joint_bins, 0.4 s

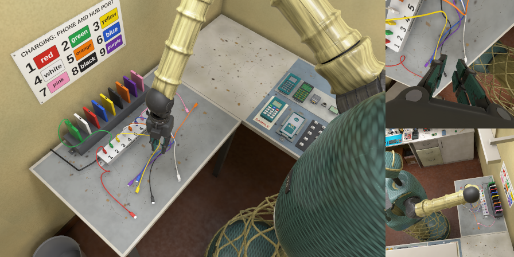R joints 121 23 26 120 -75 -29 -23, 597 -128 173, -3 12 -99, -100 -4 3, 24. Torso joints 807. Camera 382 350 1117, 11 -52 -84, -94 -32 7

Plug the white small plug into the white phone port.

121 89 115 142 47 133 152 118 127
